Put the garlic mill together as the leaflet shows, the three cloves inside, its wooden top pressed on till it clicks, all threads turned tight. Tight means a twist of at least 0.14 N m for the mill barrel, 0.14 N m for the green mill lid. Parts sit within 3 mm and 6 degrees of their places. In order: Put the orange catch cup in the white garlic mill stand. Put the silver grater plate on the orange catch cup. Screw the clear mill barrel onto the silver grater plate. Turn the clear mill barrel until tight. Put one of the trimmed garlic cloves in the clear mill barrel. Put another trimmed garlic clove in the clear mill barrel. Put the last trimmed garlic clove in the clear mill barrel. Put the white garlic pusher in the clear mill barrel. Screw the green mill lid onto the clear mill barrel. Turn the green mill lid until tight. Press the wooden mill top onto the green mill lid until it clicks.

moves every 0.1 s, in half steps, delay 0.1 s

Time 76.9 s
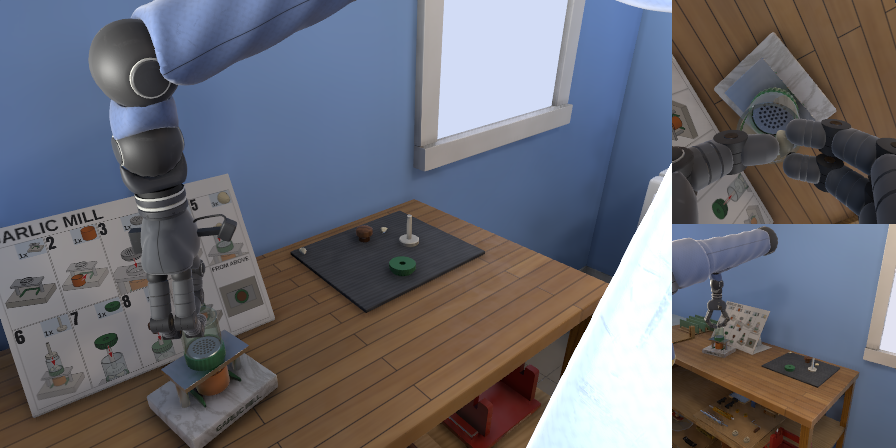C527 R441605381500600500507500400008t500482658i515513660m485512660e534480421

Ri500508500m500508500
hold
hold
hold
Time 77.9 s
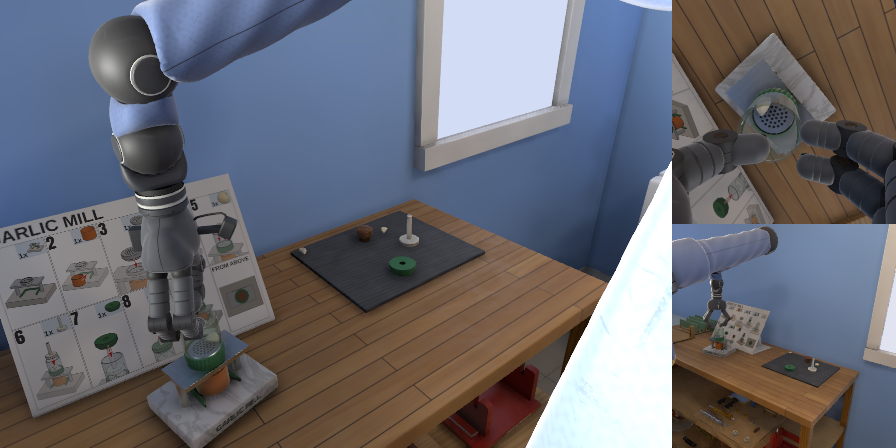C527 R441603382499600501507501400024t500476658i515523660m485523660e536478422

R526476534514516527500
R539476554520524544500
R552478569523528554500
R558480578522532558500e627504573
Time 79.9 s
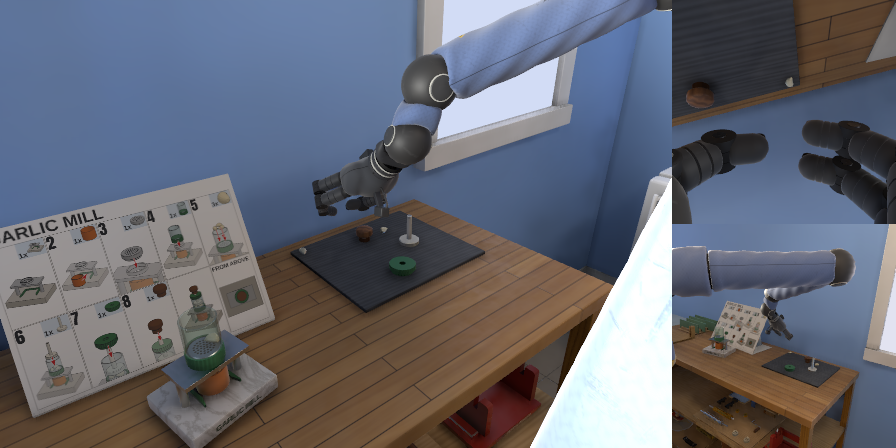C527 R499606480458571556409470470025t500476658i515523660m485523660e636502455

R555534597463534500500e527518499
R553534596457536495500e504516501
R552534594456536489500e480514503
R549536590453536486500e458514505
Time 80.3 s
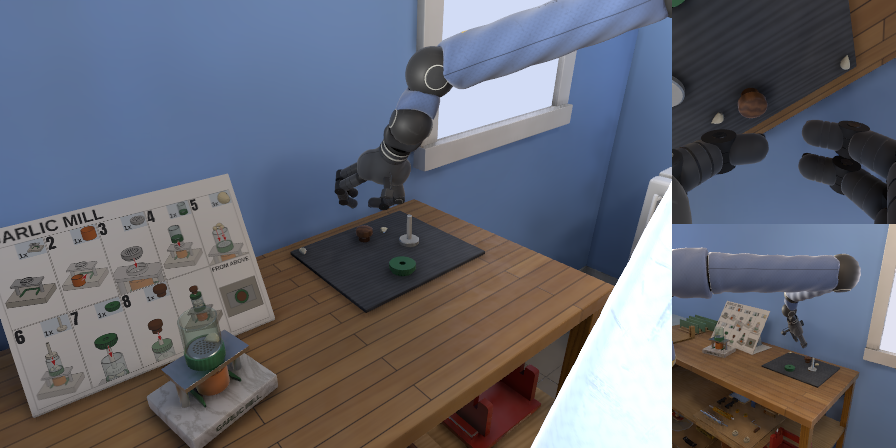C527 R511614501473587541405468504025t500476658i515523660m485523660e638505455

R545538581452534482500e429516507
R541536574453532478500e398504505
R536530563457530478500e380494501
R526522551466524480500e375502496
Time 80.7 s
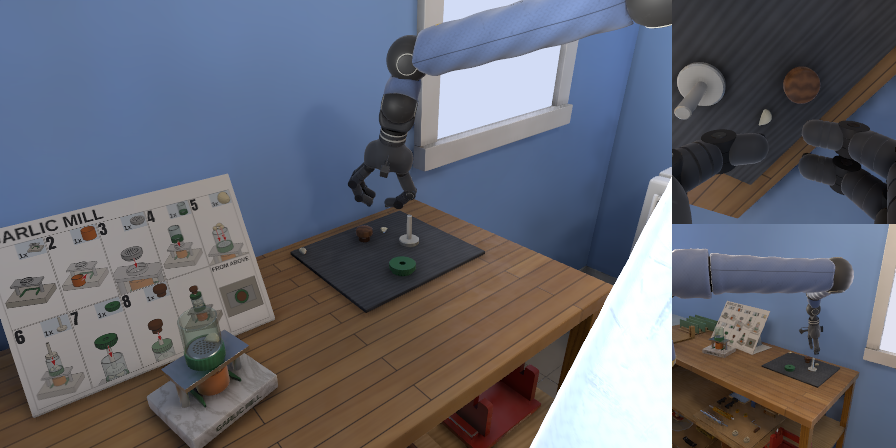C527 R521623516491599512407487535025t500476658i515523660m485523660e620505456

R520514534477516483500e397518495
R512510520486510487500e420522495
R506502509494506493500e449514495
Re474510497
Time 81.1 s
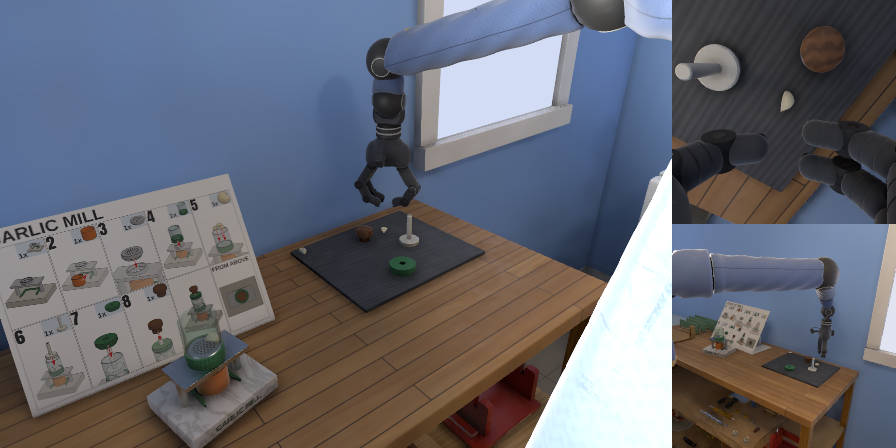C527 R524626522500600500410500544025t500476658i515523660m485523660e606507455

hold
hold
hold
hold
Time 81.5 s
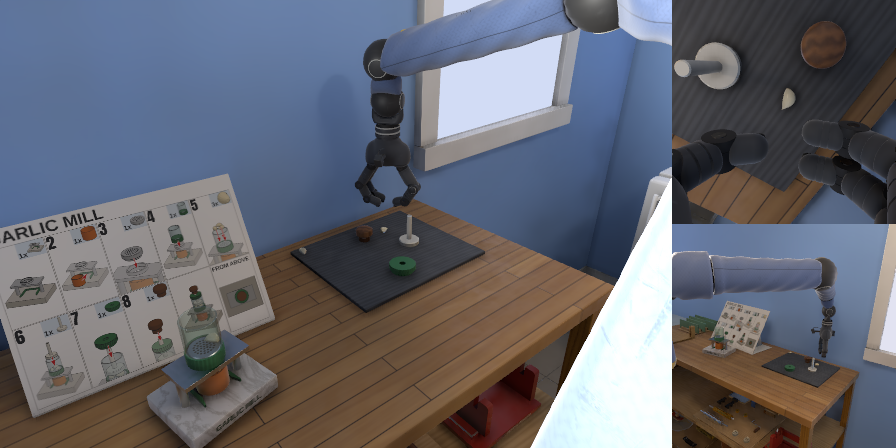C527 R524626522500600500410500544025t500476658i515523660m485523660e605507455

hold
R499498496
hold
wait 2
R495506491500502500500
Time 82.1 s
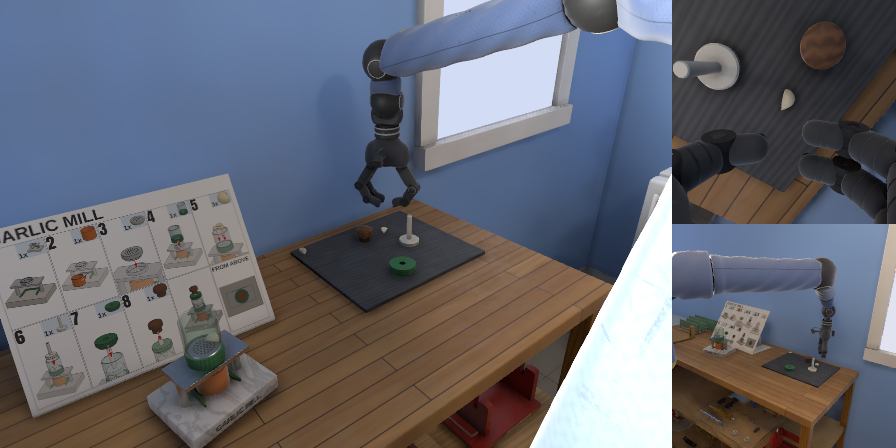C527 R524626522500600500410500544025t500476658i515523660m485523660e605507455

R491516484500506500500
R488526478500510500500
R486532479500510500500
R487538481500510500500
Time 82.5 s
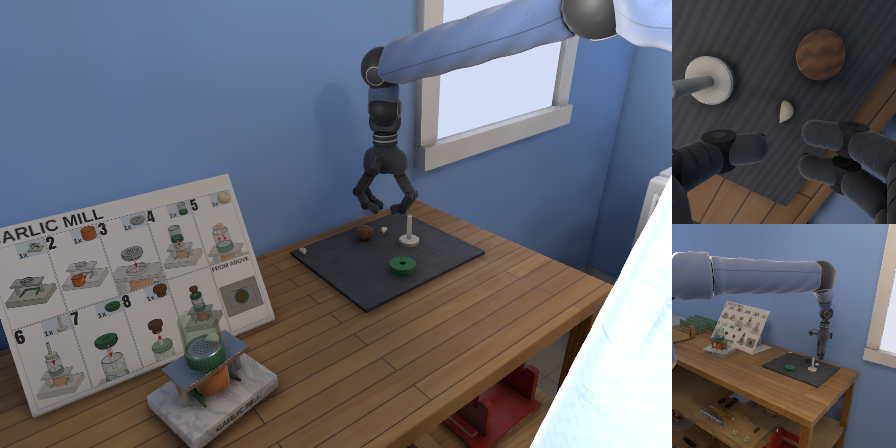C527 R522632518500600500413500549025t500476658i515523660m485523660e605511455

R488542487500508500500
R494542493500506500500
R499540496
R501528498
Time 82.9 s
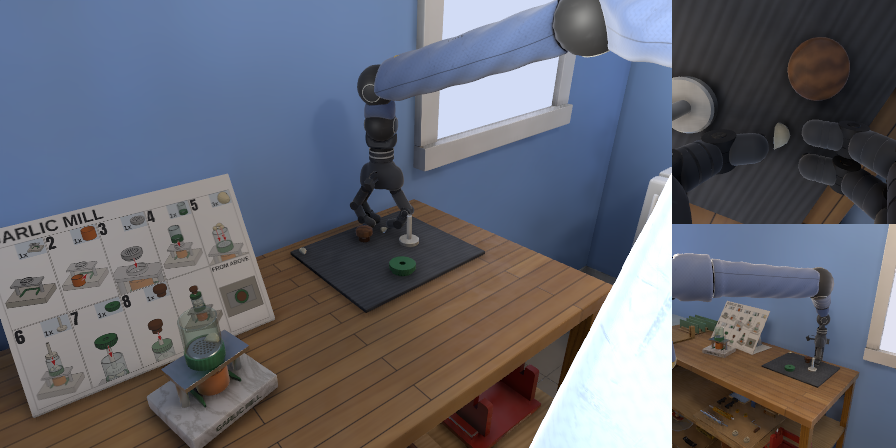C527 R521641517500600499415501553025t500476658i515523660m485523660e602518455

R499512496
R499502496
Ri500500501
Rm500500501
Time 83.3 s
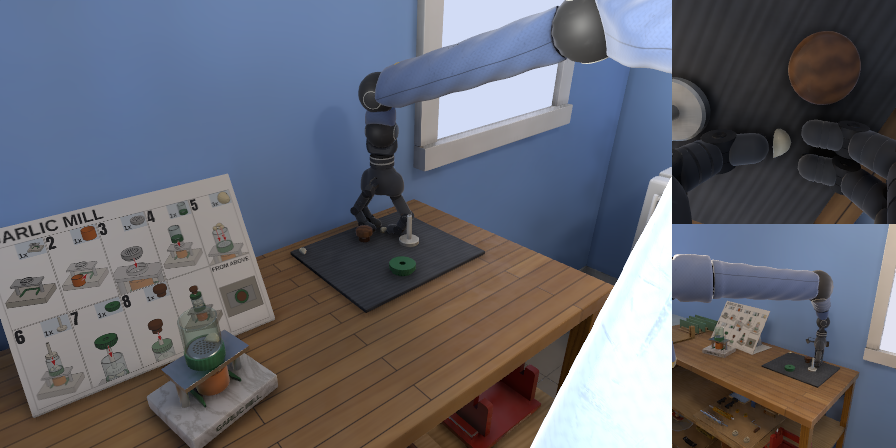C527 R520643517500600500415500553024t500476658i515523659m485523659e602519455

Rt500499501
Rt500504501i500497501m500497501
Ri500496501m500496501
Rt500505500i500495500m500495500
Rt500504500i500495500m500495500
Ri500495500m500495500
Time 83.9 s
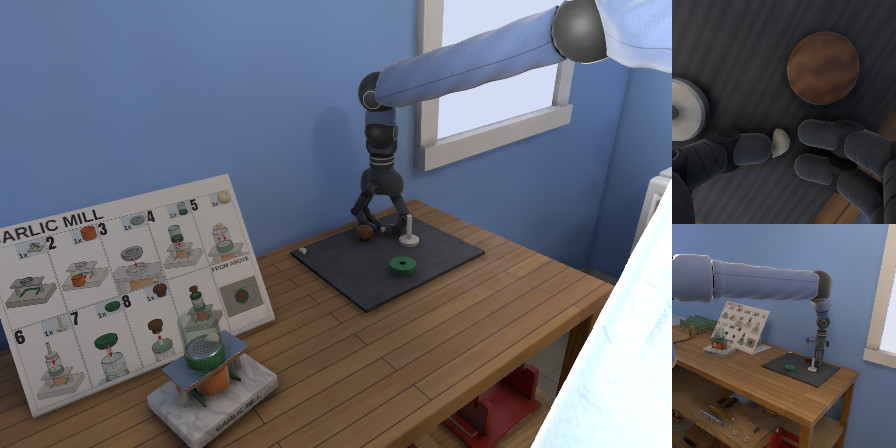C527 R520643517500600500415500553016t500480659i515519660m485519660e602519455

Rt500503500i500495500m500496500
Rt500503500i500495500m500496500
Rt500503500i500496500m500496500
Rt500503501i500496501m500496501
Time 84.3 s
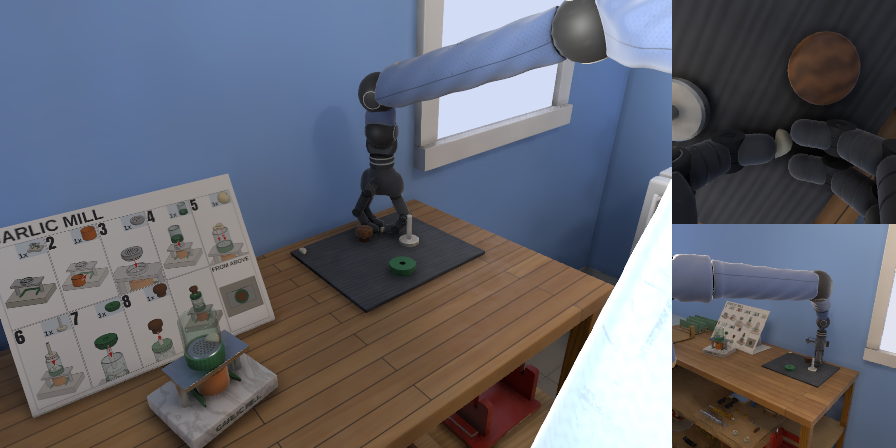C527 R520643517500600499415500553006t500484658i515513659m485513659e602519455

Rt500504501i500496501m500496501
Ri500496501m500496501
Rt500500499i500499500m500501500
Rt500501498i500498498m500500499
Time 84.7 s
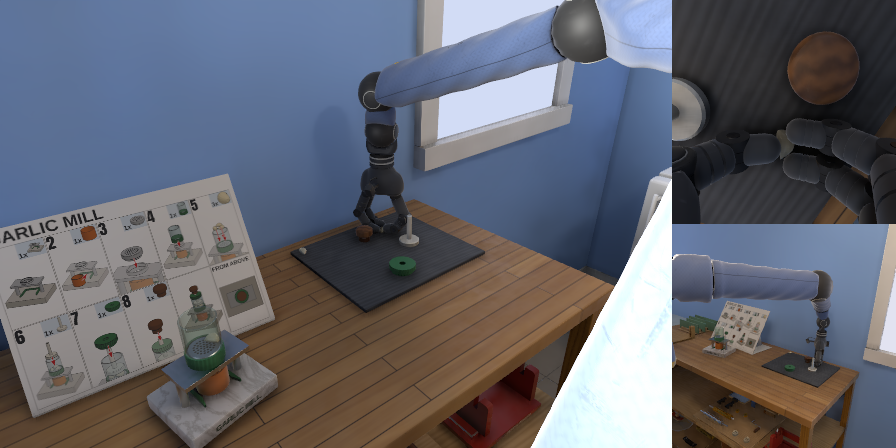C527 R520643517500600499415500553001t500486659i515511661m485509660e602519455

Rt500502498m500500499
Ri500497499m500499500
R501496496m500499500
R501490496
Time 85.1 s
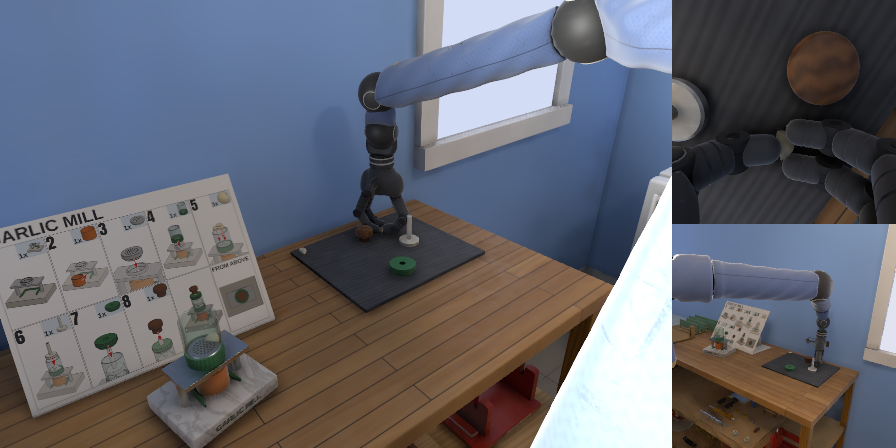C527 R520643517500600499415500553001t500486658i515511660m485509659e602519455

R501480496
R499472496e491484498
R499474496e490486501
R499480498
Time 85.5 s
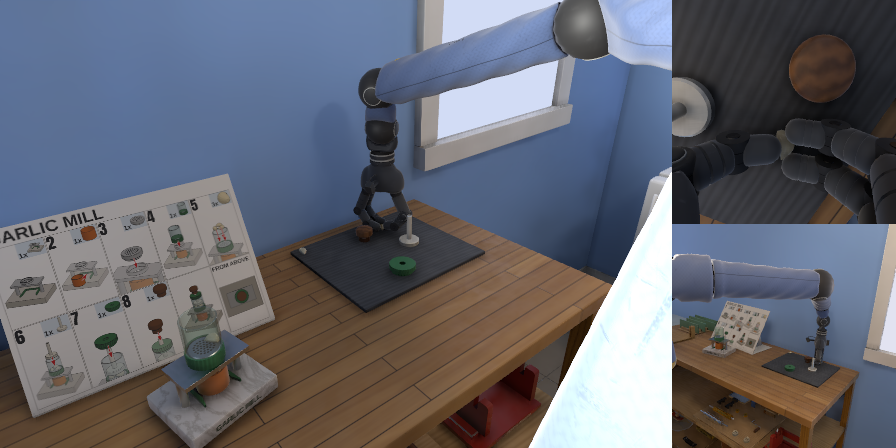C527 R520639517500600500415500553001t500486658i515510660m485509659e603515455

R499490498
hold
hold
hold
